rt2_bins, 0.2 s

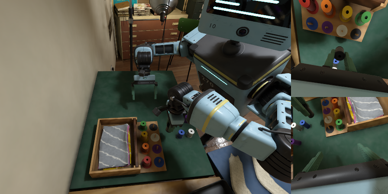R 491 -128 101, 20 52 -83, 93 -36 0, 110. L 466 88 99, 0 0 -100, -37 -93 0, 29. Base. Camera 760 344 643, -36 -61 -70, -89 45 6

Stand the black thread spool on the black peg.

0 128 128 128 128 128 128 0 139 106 128 128 128 128 255 128 128 128
